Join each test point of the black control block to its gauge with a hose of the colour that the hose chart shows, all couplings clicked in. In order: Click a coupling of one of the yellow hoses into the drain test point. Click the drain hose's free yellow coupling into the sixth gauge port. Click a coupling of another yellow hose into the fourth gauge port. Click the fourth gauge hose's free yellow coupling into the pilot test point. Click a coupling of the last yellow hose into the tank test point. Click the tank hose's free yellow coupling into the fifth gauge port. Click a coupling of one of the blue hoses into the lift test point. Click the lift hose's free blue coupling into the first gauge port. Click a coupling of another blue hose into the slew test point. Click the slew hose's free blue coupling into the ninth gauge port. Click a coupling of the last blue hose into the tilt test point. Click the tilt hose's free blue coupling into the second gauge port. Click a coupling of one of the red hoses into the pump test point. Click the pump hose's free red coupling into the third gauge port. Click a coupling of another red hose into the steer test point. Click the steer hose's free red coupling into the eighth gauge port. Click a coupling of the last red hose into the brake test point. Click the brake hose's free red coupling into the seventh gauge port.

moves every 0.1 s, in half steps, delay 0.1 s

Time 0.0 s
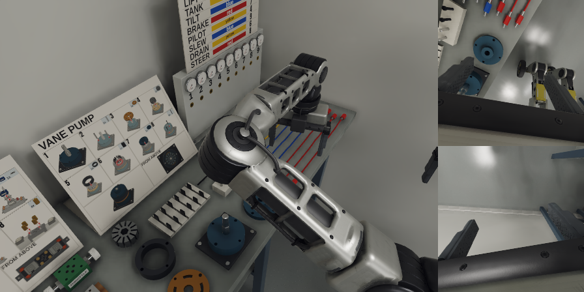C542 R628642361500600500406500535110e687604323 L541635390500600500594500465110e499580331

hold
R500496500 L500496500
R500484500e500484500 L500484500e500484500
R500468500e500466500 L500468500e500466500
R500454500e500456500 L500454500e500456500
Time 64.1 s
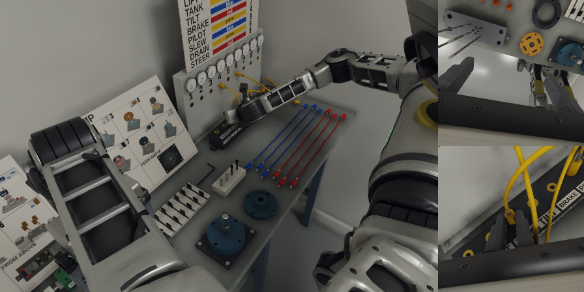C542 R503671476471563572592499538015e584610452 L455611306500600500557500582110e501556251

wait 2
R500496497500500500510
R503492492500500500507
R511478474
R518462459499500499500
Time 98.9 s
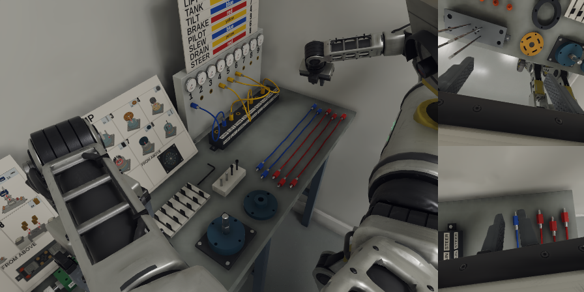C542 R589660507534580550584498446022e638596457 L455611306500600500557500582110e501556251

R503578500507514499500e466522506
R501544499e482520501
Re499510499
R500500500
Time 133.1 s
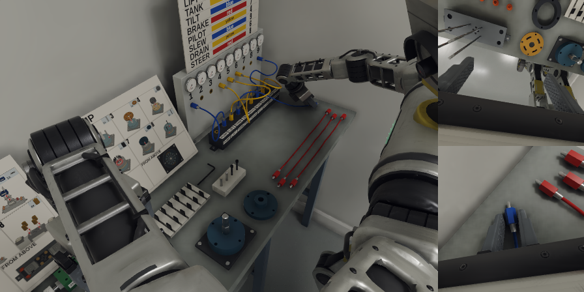C542 R590685511564575516524500403022e602614456 L455611306500600500557500582110e501556251

R500500500501500499478
hold
hold
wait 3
R501476487
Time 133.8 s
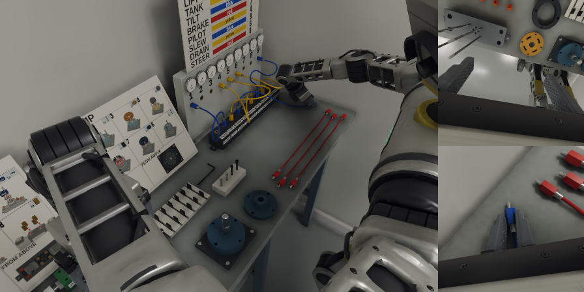C542 R590685511564575516524500403015e602614456 L455611306500600500557500582110e501556251

R503454472
R507454442499500501500e564462518
R508466412
R507466397496498501500
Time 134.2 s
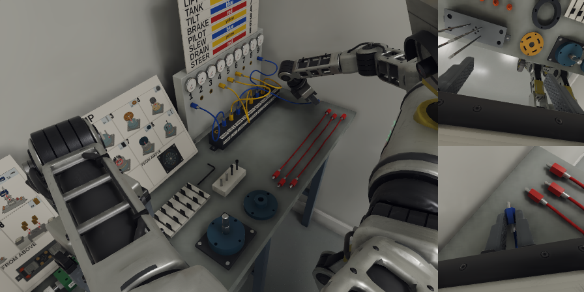C542 R591678505564575517525501403015e611609459 L455611306500600500557500582110e501556251

R501458394494496503500
R481436417486486511500
R457414449476474518500
R442402473472466526500
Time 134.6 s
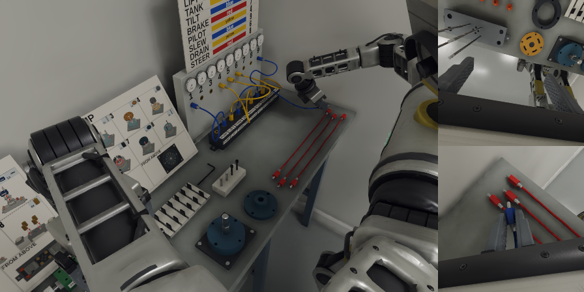C542 R590668484559579517531497405015e624603459 L455611306500600500557500582110e501556251

R435400486473460527500
R432402492477456528500
R429406489480456528500
R426418486482454527500
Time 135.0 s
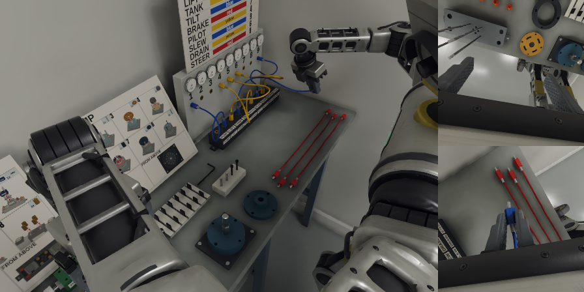C542 R577646480538591515558489419015e627596460 L455611306500600500557500582110e501556251

R422430485485450524500
R418446481489448520500e463480506
R415460475493446516500
R412476472496444513500
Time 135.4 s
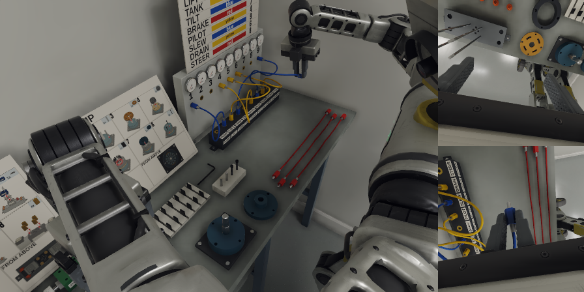C542 R560631476515598513585494447015e621592461 L455611306500600500557500582110e501556251

R408490471500444511500
R408496468504446510500
R409498466507446510500
R411498468509444511500
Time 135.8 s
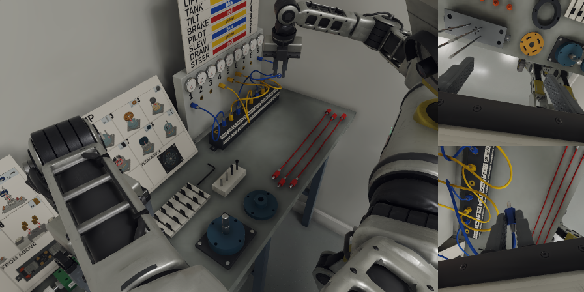C542 R540627470501599516599501487015e609591461 L455611306500600500557500582110e501556251

R412498469513446513500
R412498469516448513500
R412498469520448511500
R415504475524450513500
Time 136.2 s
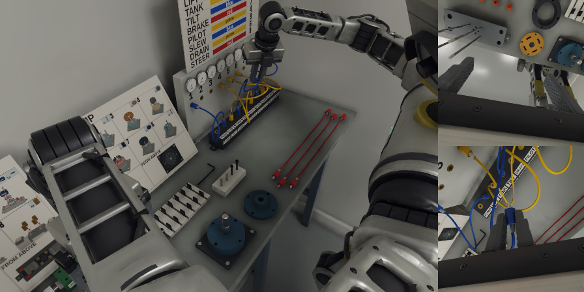C542 R520627463485596522596509528015e598592459 L455611306500600500557500582110e501556251

R415512481526452514500e467502490
R415532495528454514500
R417552513531458517500
R427572529530464518500
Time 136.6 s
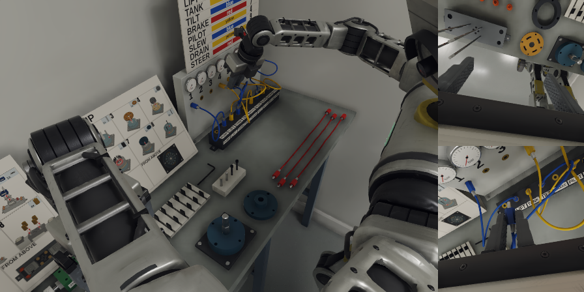C542 R502630459466589532578507562015e589593457 L455610306500600500557500582110e501556251

R437578538528472517500
R449566540521482513500
R461546531511492508500
R477524520
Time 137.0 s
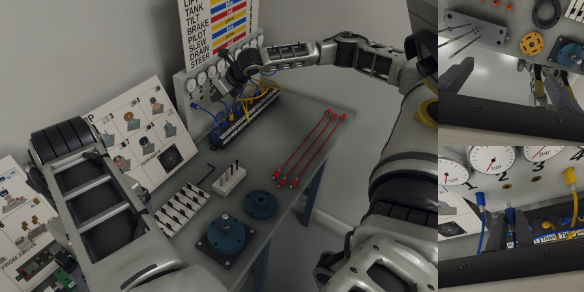C542 R487645466449577539562501579015e586601455 L455611306500600500557500582110e501556251

R493508510
R501502504500500500500
hold
hold
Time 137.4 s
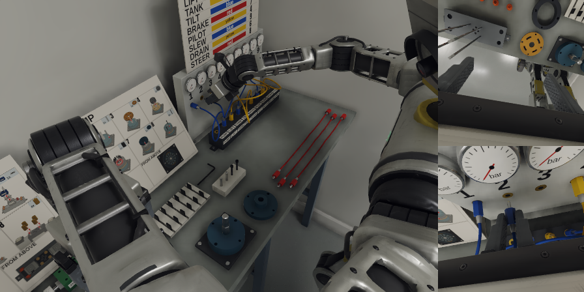C542 R484648468448575540561500579015e584603454 L455611306500600500557500582110e501556251

R496502504
R490502510
R486502511500498500500
R486498511
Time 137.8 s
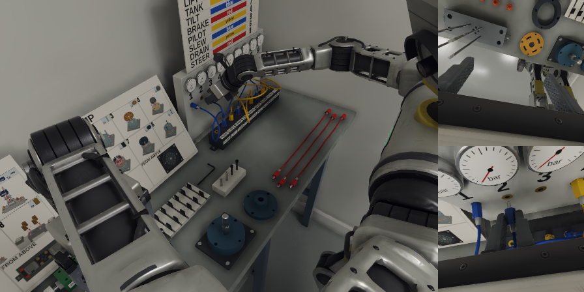C542 R483648469448575540561500579015e584603453 L455611306500600500557500582110e501556251

R489498511501500501500
R489498511
R486496517501502504500
R480494523503502506500
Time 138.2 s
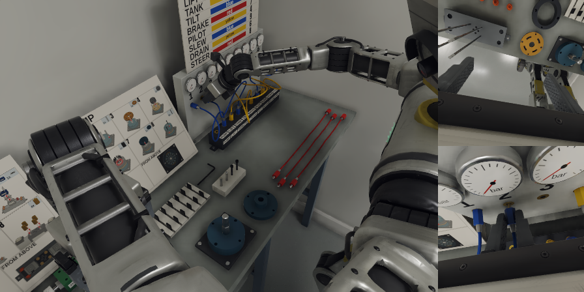C542 R481648471447576539560500580015e582603452 L455610306500600500557500582110e501556251

R479494527506502506500
R475492531
R475492531
hold
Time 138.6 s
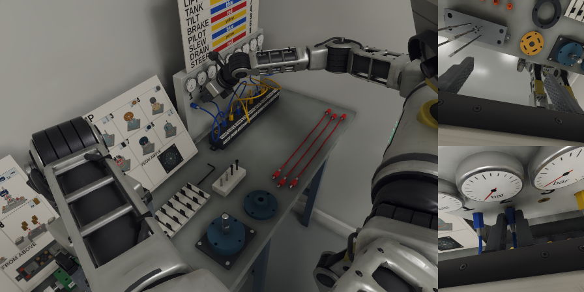C542 R480648472448576539560500580015e580603451 L456610305500600500557500582110e501556250

R486494520
R493496513503502506500
R499498504501500501500
R501500499
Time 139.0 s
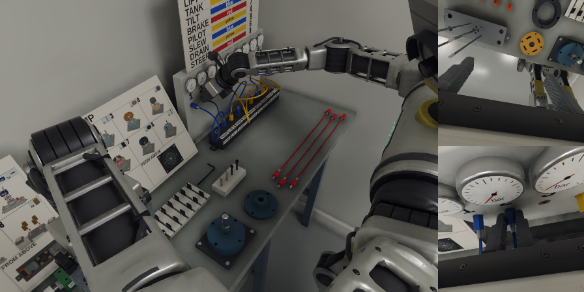C542 R479648472448576539560501580015e580603452 L455610306500600500557500582110e501556251

R503502497500500500500
hold
hold
R503498497500500500510
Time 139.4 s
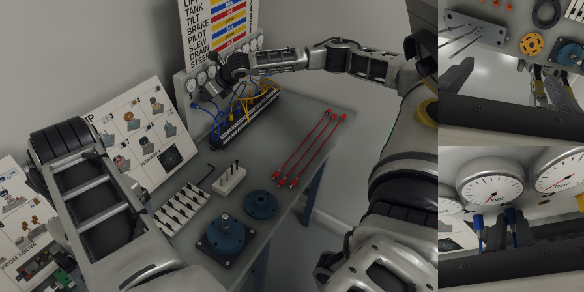C542 R479648472448576539560501580015e580603452 L455611306500600500557500582110e501556251

R507492496499500499507
R518474490
R530456479496502501500
R547434464482512504500
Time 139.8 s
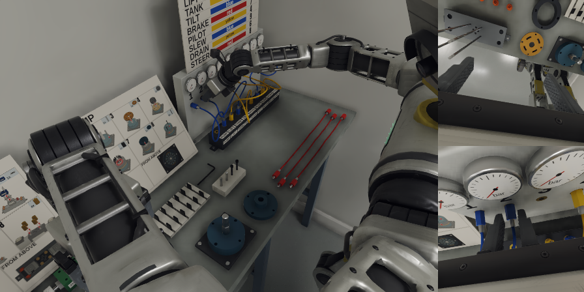C542 R482644470448576539561501580022e582602453 L455611306500600500557500582110e501556251

R559422454465522504500e545466522
R563428447453528502500
R563448442449532495500
R561472439449536486500
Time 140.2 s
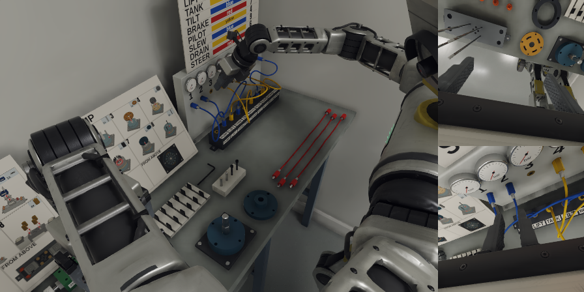C542 R495629460451584526573522565022e591596457 L455611306500600500557500582110e501556251

R556490438450538482500
R556500435452540483500
R561504433452540486500
R562504432450540493500e541512510
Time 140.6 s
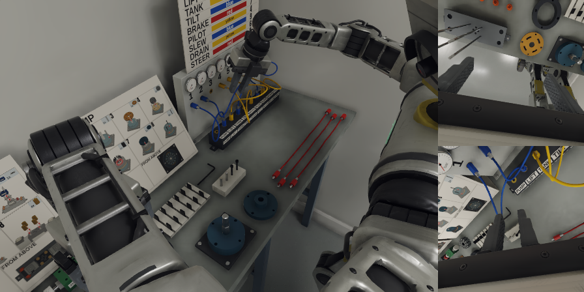C542 R507627446466594505590531532022e593595458 L455611306500600500557500582110e501556251

R561508430451542502500e559516511
R559518432451542507500e578524510
R558534436451542507500
R553558440449540500500
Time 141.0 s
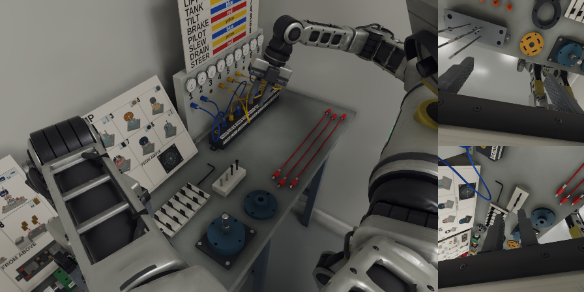C542 R520630432461591483592538491022e606598460 L455610306500600500557500582110e501556251

R549580445449536495500
R545598452452534489500
R542608457456530485500
R538610462459526482500
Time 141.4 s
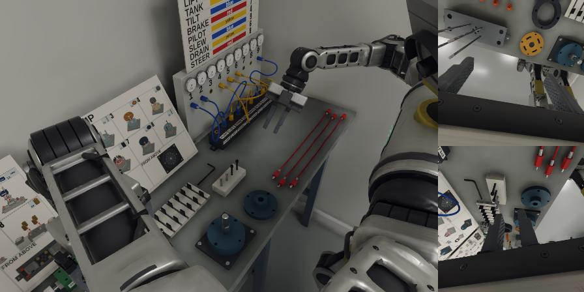C542 R531648420458583462586522454022e622606459 L455611306500600500557500582110e501556251

R532608467463522483500
R523596477476516487500
R513578487487508493500
R504544496e497510497
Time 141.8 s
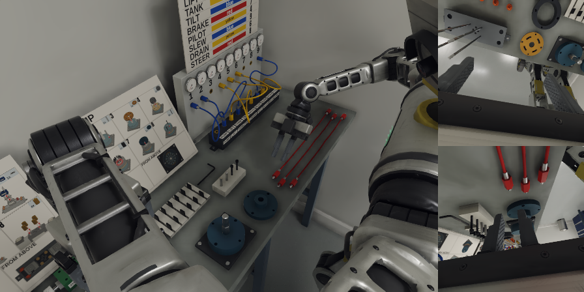C542 R537670414460577450579501439022e628614456 L455611306500600500557500582110e501556251

hold
hold
hold
R500522500501500499500
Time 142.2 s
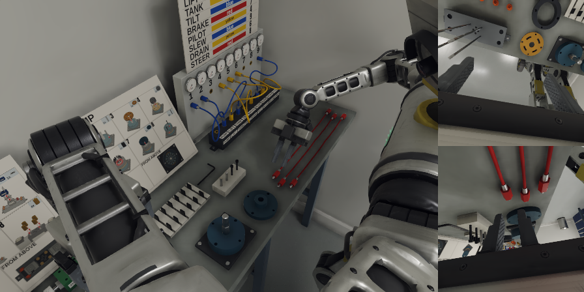C542 R537674414460576449579500439022e628615455 L455611306500600500557500582110e501556251

R500544500
R500544500
R501534501501500499500
R500526500
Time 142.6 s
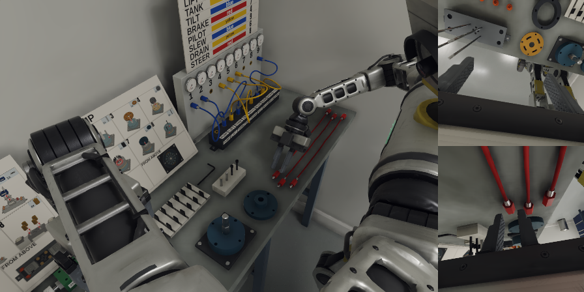C542 R537681414461577449579500439022e627618455 L455611306500600500557500582110e501556251

R500520500
R500512500
hold
hold
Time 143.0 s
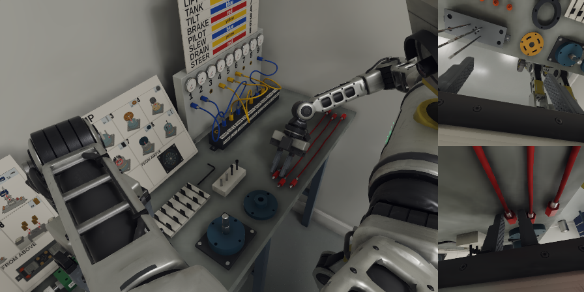C542 R537685414461577449579500439022e626620454 L455611306500600500557500582110e501556251

hold
R500500500500502500478
hold
R500500500500500500500
hold
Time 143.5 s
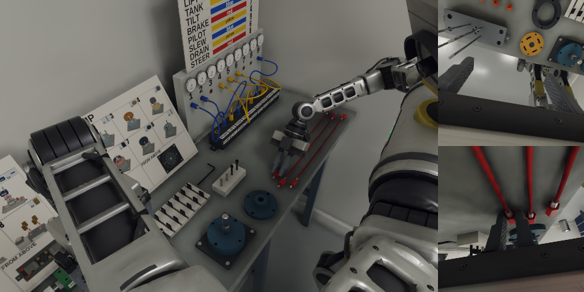C542 R537685414461577450579500438015e626620454 L455611306500600500557500582110e501556251

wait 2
R500468500501498501500
R497436503508496503500
R487426510527488510500
R476432516544480515500
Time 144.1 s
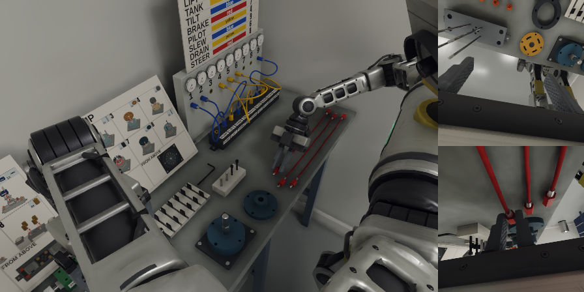C542 R537678414461578451580502440015e627617455 L455611306500600500557500582110e501556251

R466450523554474517500
R461470528557472517500
R458484528559472514500
R456490530559472511500
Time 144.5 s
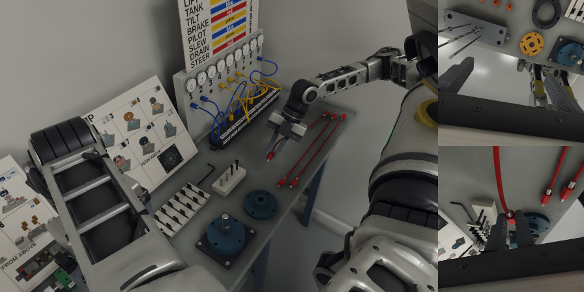C542 R530667419458587475587531461015e621613457 L455611306500600500557500582110e501556251

R455492531559470508500
R455494534561470504500
R456496536561472501500e438494497
R455496537559472500500
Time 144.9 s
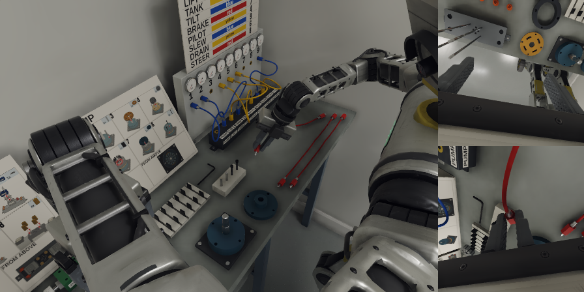C542 R521665426454589506589546500015e609614457 L455611306500600500557500582110e501556251

R452496540559472494500
R452496543559474491500
R451498544561476490500
R451498547559476488500
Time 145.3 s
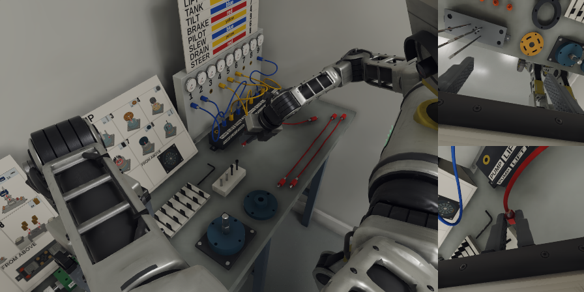C542 R510665434453581535586534537015e596613455 L455611306500600500557500582110e501556251

R445498553552480487500
R444500560545484488500
R448500558531490491500
R455502554516496496500
